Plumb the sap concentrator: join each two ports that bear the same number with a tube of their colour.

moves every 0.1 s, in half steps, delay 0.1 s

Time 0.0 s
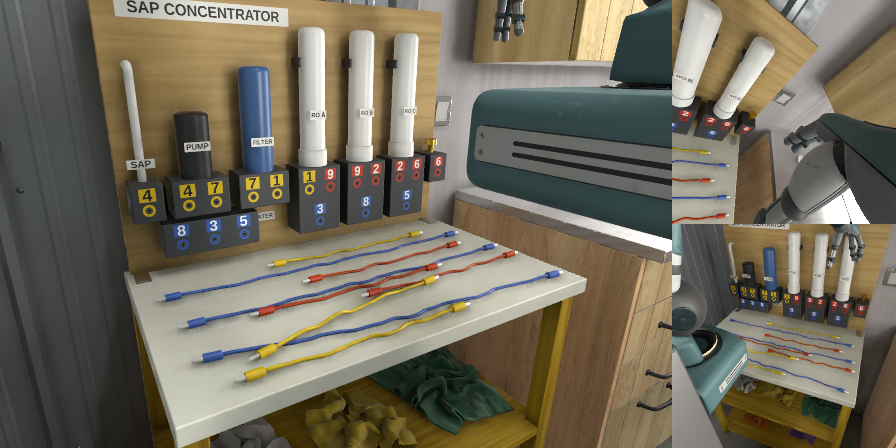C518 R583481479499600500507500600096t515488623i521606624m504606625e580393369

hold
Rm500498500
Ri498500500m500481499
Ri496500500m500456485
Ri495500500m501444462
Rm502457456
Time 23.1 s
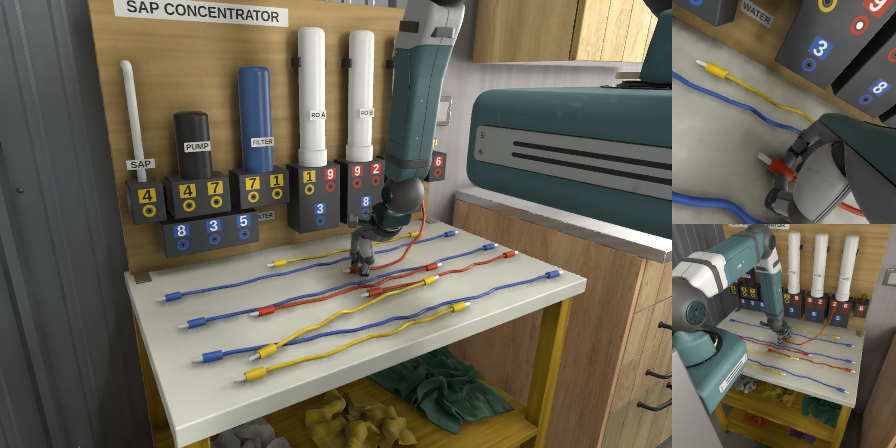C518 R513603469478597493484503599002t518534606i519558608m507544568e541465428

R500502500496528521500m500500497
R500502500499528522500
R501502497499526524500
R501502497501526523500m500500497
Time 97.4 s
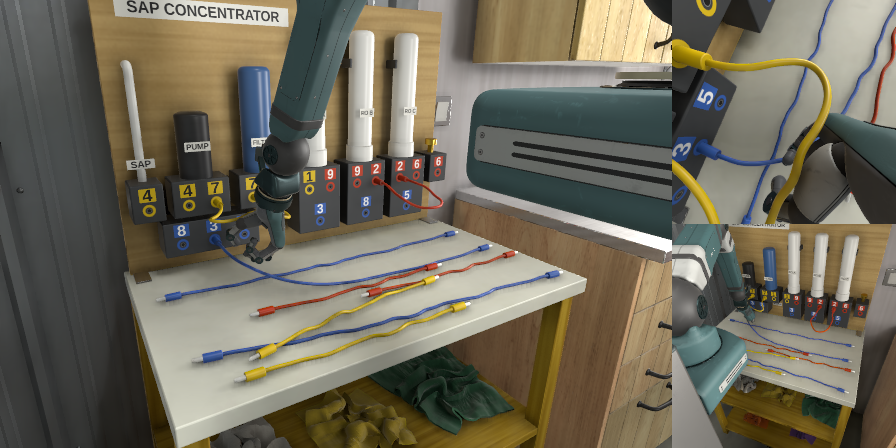C518 R457580442418557506556576533008t518531606i518563608m506544574e515450402

R561496439506484498500
R567498463511480495500
R573500487517474493500
R577500508520470491500
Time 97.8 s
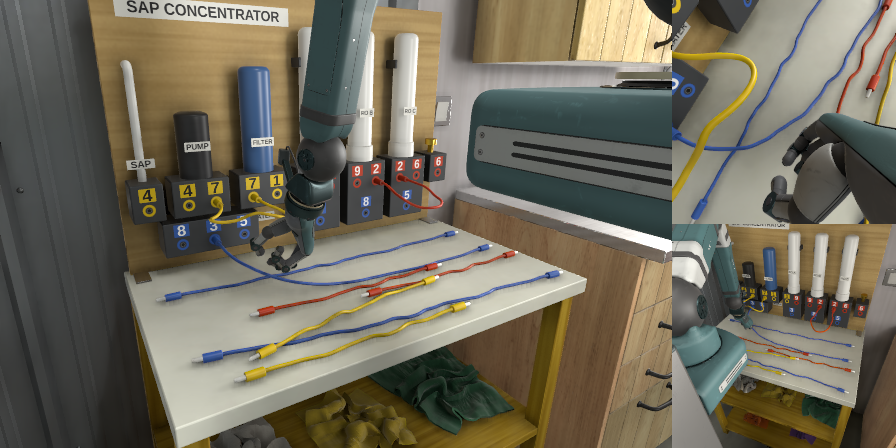C518 R472580433420560498552571547008t518531606i518563608m506544574e518444402

R580500525522472491500
R581502533521474489500
R581504537522474486500
R580504540522474486500
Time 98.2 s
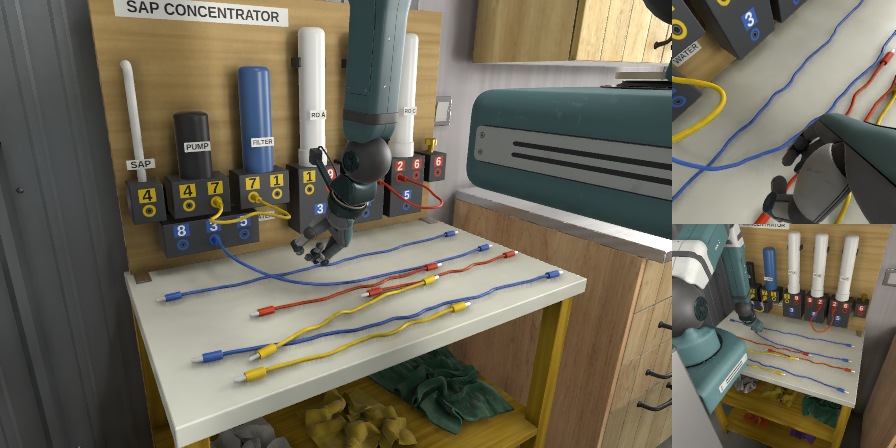C518 R489581439426567493545558568008t518531606i518563608m506544574e526443410

R581504542523474484500
R581504542523476482500
R581506542521476482500
R579506543520478481500
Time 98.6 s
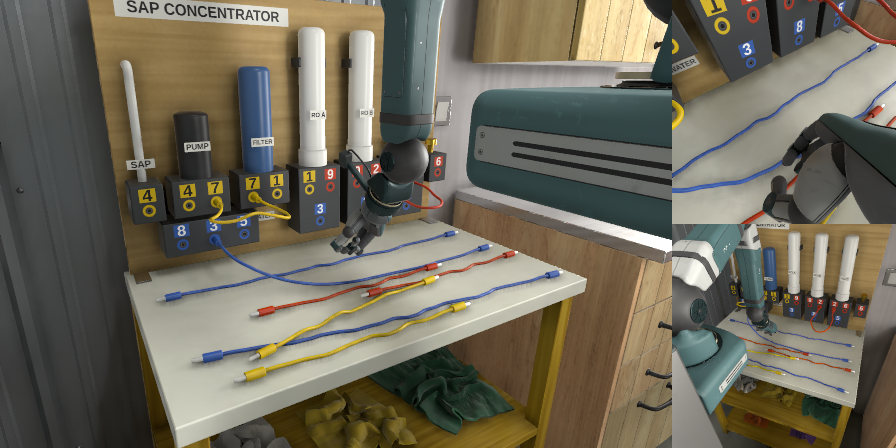C518 R507582448437577492537540584008t518531606i518563608m506544574e536444419

R579506543521478478500
R578506541521478478500
R576506542518478477500
R574506542518478475500
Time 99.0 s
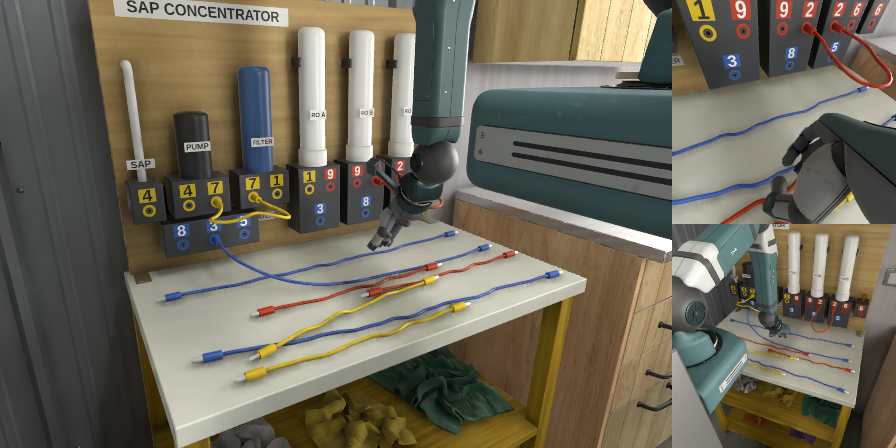C518 R523584457451587494527521594008t518531606i518563608m506544574e547445425

R574506541518478475500
R573506539517478473500
R573504539515478474500
R571504539514480472500
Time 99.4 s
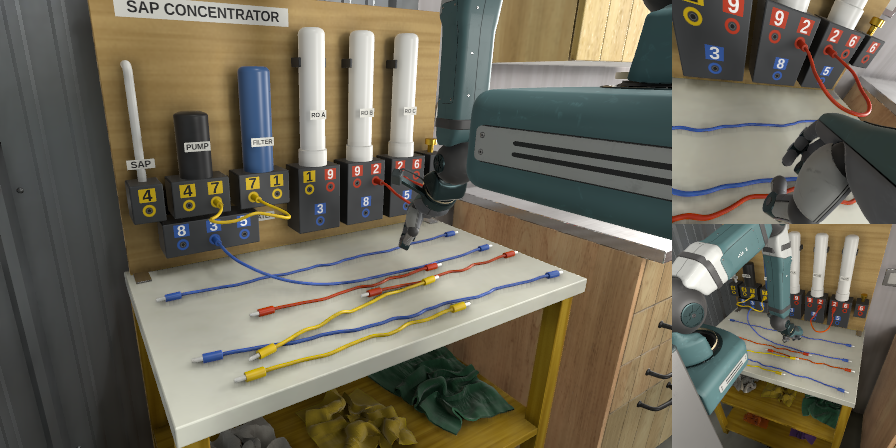C518 R539585465469595499513506599008t518531606i518563608m506544574e557447429

R571506539514480472500
R570506538512478471500
R568506538512478471500
R568506537512480471500
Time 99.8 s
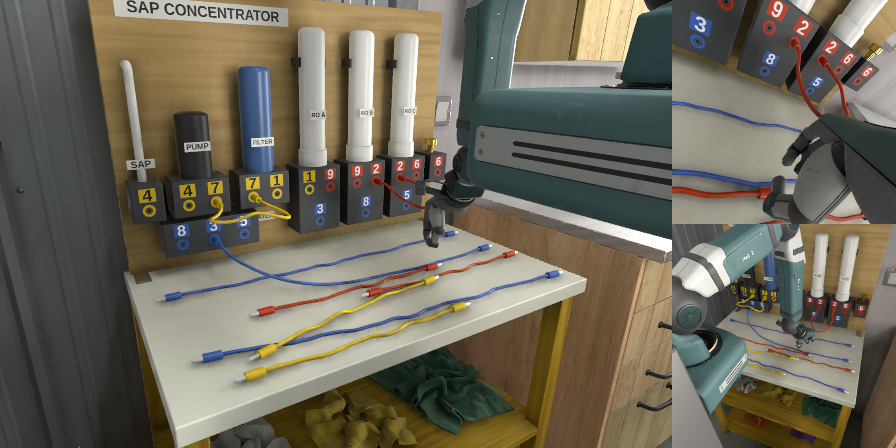C518 R554587474489599505497495600008t518531606i518563608m506544574e566449432

R566506537510480472500
R565504535509480470500
R563504536509478470500
R563506536509480470500
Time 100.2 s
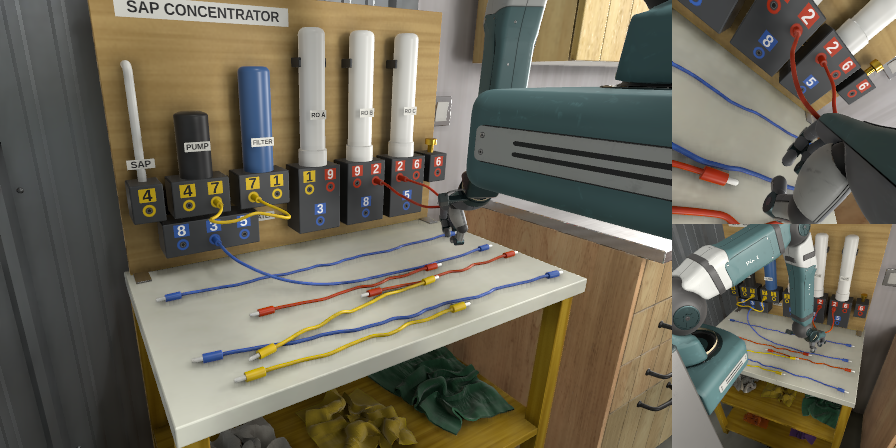C518 R569588482510599512480490598008t518531606i518563608m506544574e574451434

R563506536506480469500
R559504538506480469500
R558504539506480469500
R555506542506480469500
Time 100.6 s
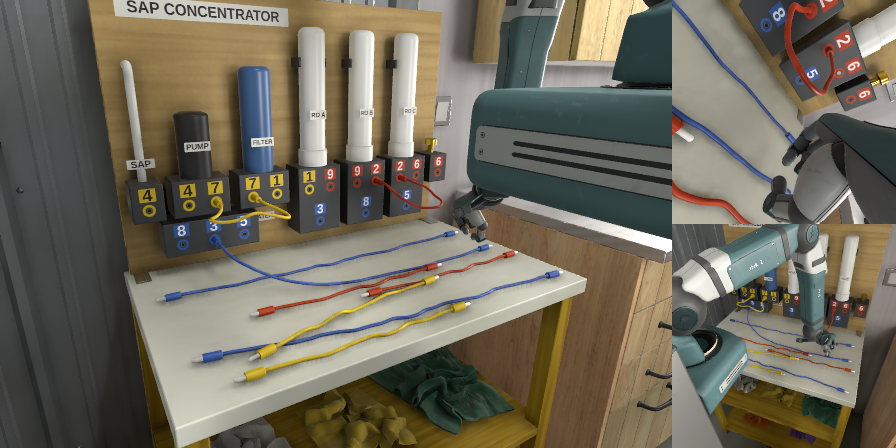C518 R584589492531593521461493592008t518531606i518563608m506544574e580455435

R551506544505480470500
R543506540504480472500
R531504537503484477500
R521502528502488484500
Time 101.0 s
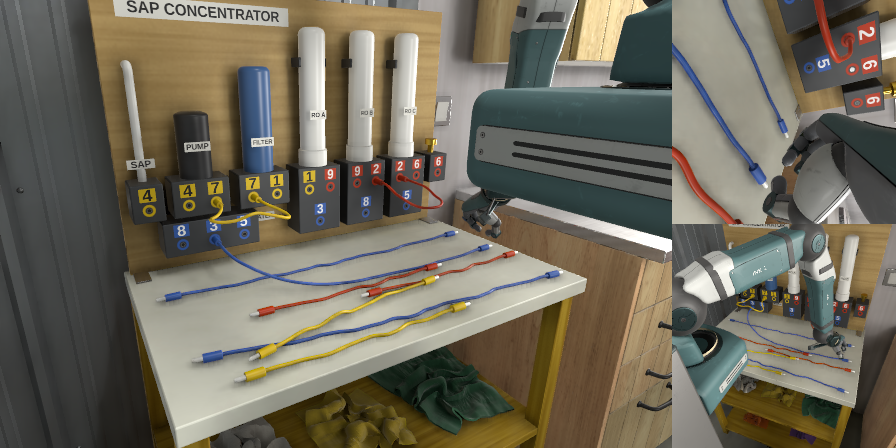C518 R592590501545585528449499586008t518531606i518563608m506544574e584459436

R512502519502492488500
R507500510
hold
hold
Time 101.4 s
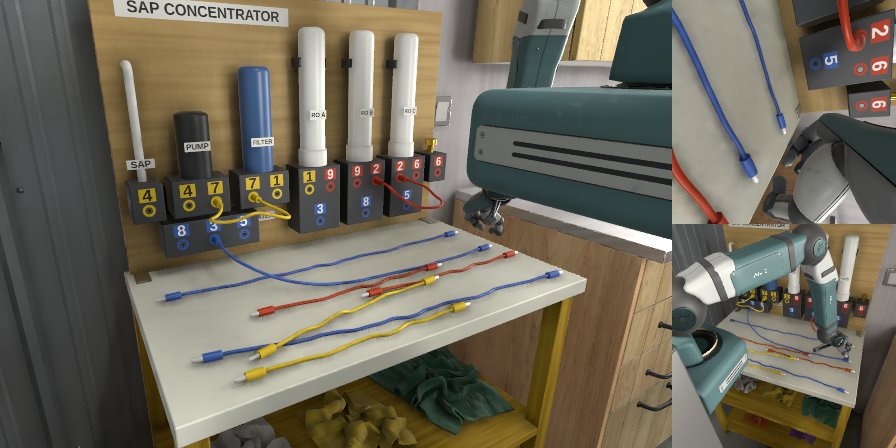C518 R594590503547583530446500584008t518531606i518563608m506544574e585460436

R497510499
R497522499
R496534500
R496538502498500501500
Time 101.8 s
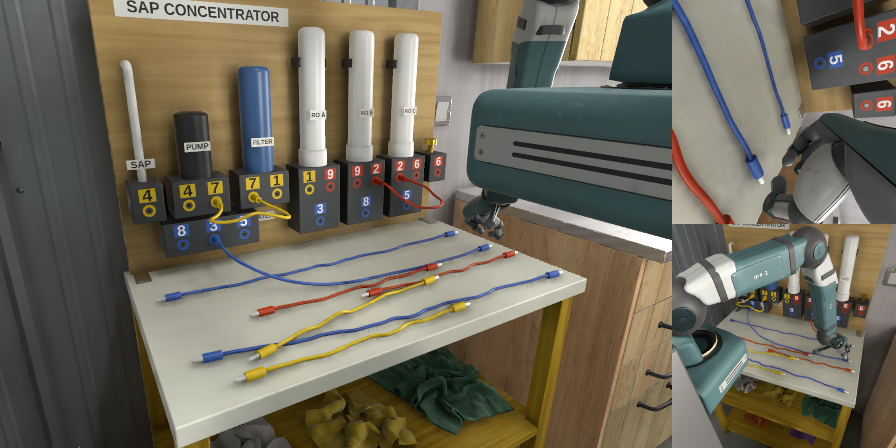C518 R593594503547583530446500584008t518531606i518563608m506544574e585464437

R496538500
R497532499
R497522499501502502500
R498514501
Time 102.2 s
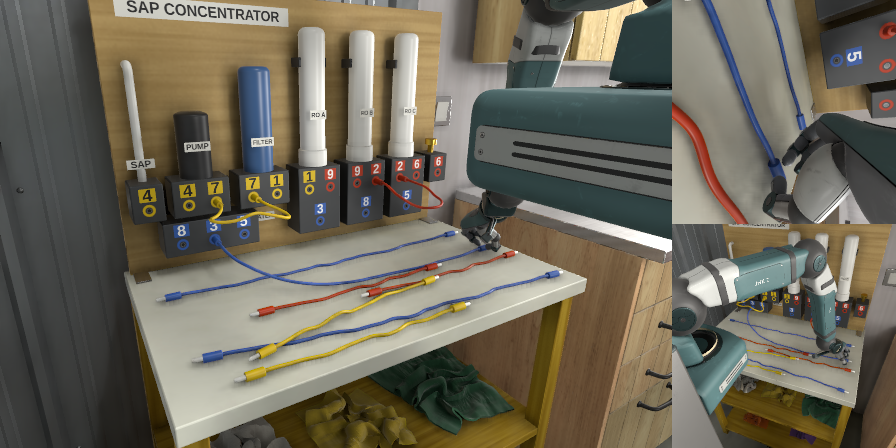C518 R593601503546584529447500585008t518531606i518563608m506544574e585471437

R498508501
hold
hold
hold
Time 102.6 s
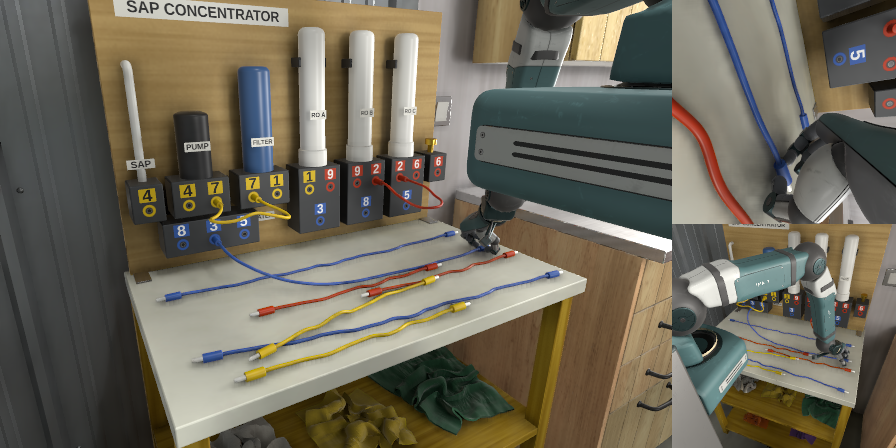C518 R592602503546584529447500585008t517531606i518563608m506544574e584472437

R500500500t500505500i500495500
hold
hold
R501500497t500499500i500499500
Rt501504497i501494497m500500499
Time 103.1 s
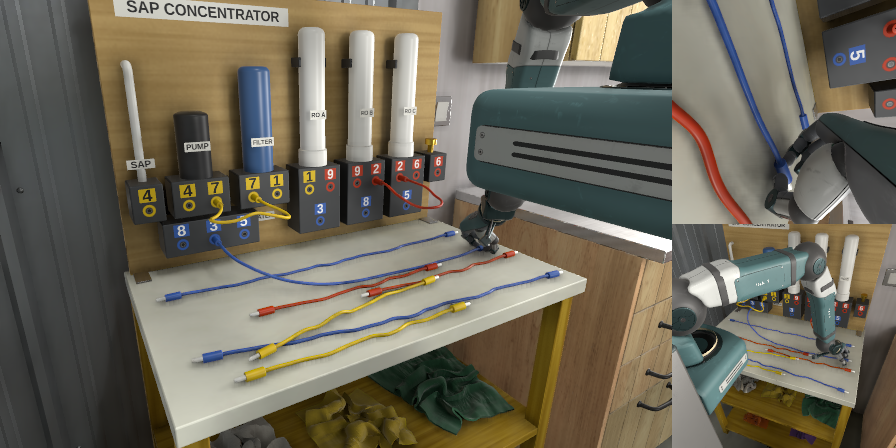C518 R592602503546584529447500585003t517534607i518560608m506544574e584472437

R500498500t502510493i503489493m500500497
R495484498499498498500t502515491i503485491
R487468495499496498500t501511495i502489494m500500497
R472460486495488493500t501507497i500492496m500500497
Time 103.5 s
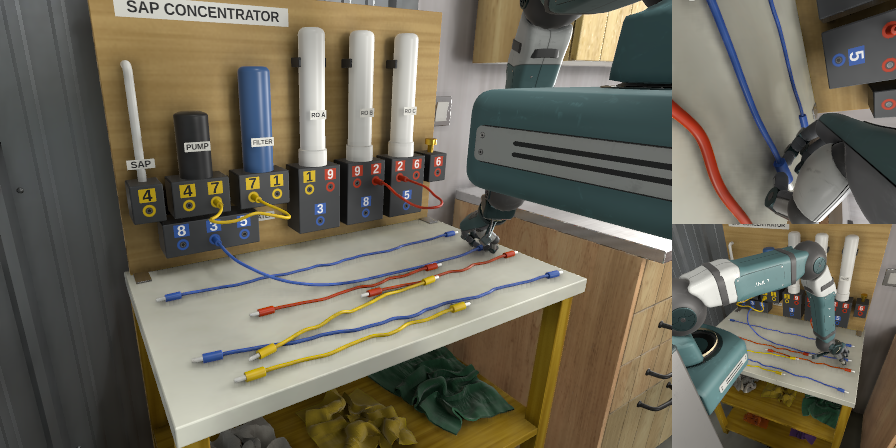C518 R591598502546584529446501584001t518535605i520558607m506544571e584468437

R458460477491480489500t501506498i500493497m500500497
R442470466489474485500i500492496m500500497
R435482458489470485500m500500497
R431492455491470484500i501493496m500500497
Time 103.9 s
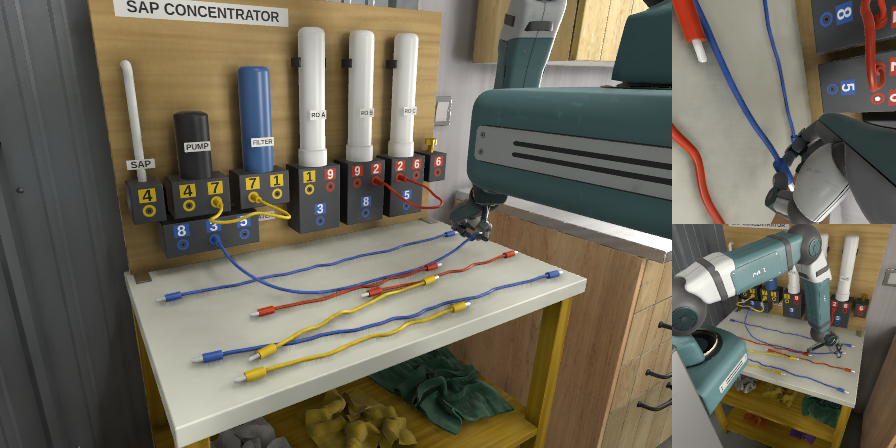C518 R582592496549581532434511574002t518535606i518558608m506544568e577458436

R431496455492468486500t500506497m500500497
R431498455492468486500m500500497
R431500455492468486500
R433502455492468486500m500501498
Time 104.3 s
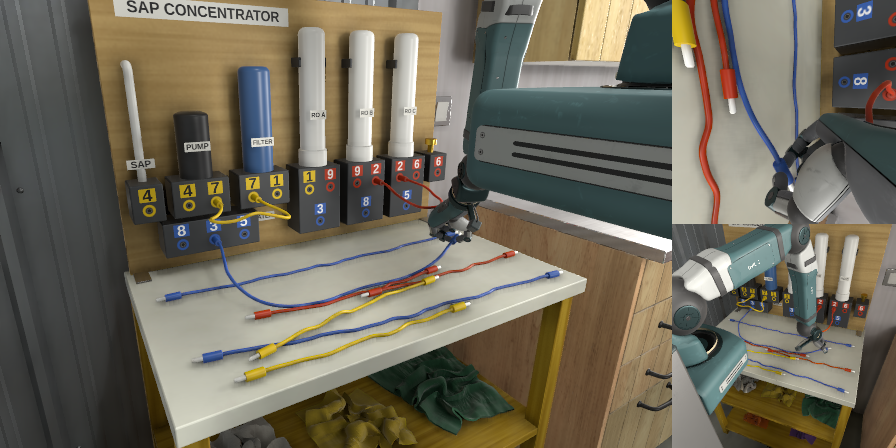C518 R565591486549577540419524553002t518535606i518558608m506544564e567455434

R434502456492468486500
R435502458492468486500
R435504458492468486500
R435504458495466487500
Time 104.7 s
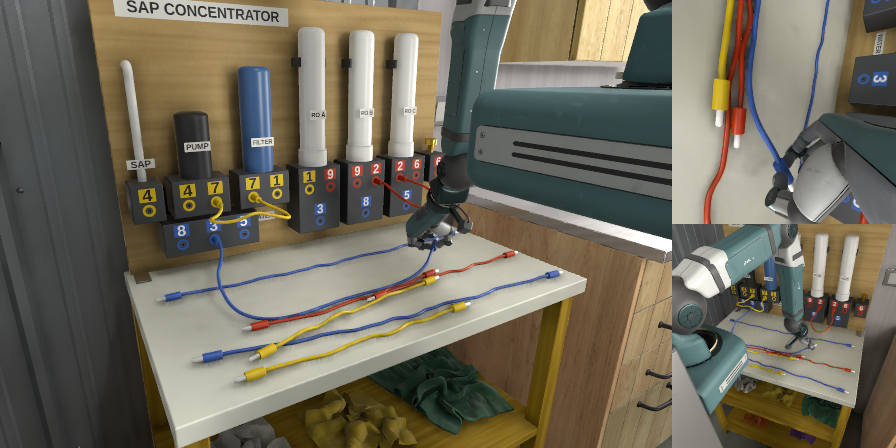C518 R552592477547575547412536531002t518535606i518558608m506545563e557453431

R435504458495466487500
R435504460495468487500
R435502465495468487500
R434502467495466489500
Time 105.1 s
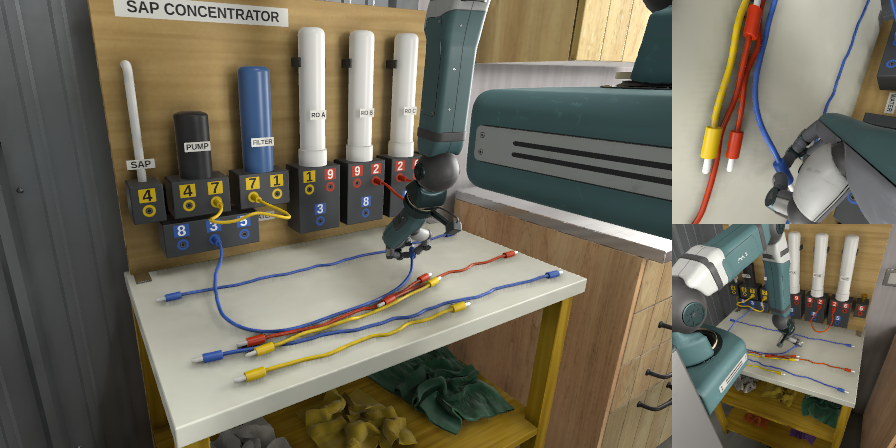C518 R540592470542572555411544510002t518535606i518558608m506545563e547452428

R432504468497466488500
R428504474497466488500
R426502484497466488500
R426502505496468486500
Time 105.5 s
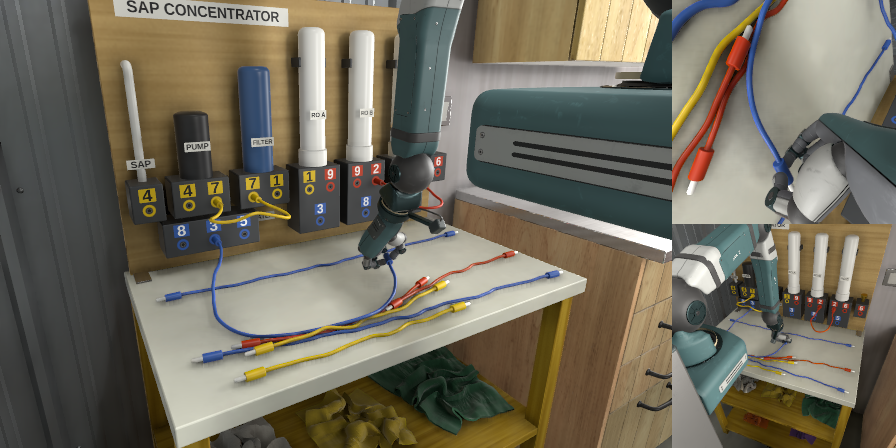C518 R523593464532570564417553484002t518535606i518558608m506545563e538452423

R427500529496470486500t500508496i501491495
R436496553496472484500t500507497i501492496
R444492574496476484500t500509496i502490495
R448482583496480486500t500510495i502489494
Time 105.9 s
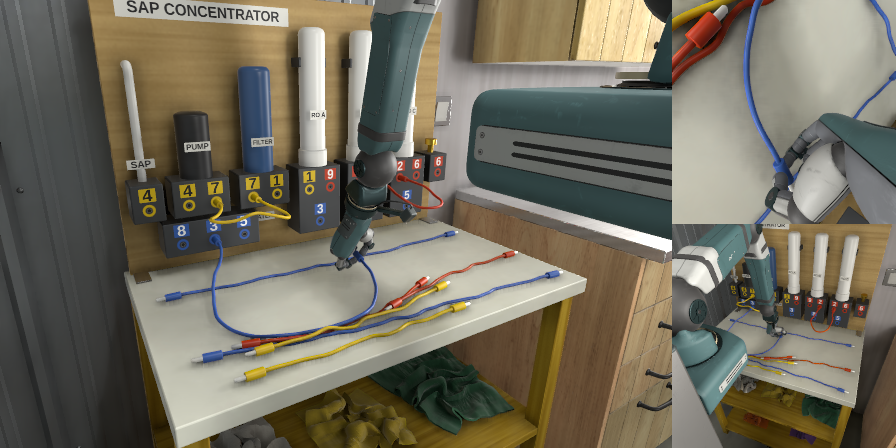C518 R511592473527569568427560467002t518535606i518558608m506545563e533456422

R451474579495482489500t501512494i503487492
R458470570t501514493i503486491
R467474555t501515492i503485490
R478480540
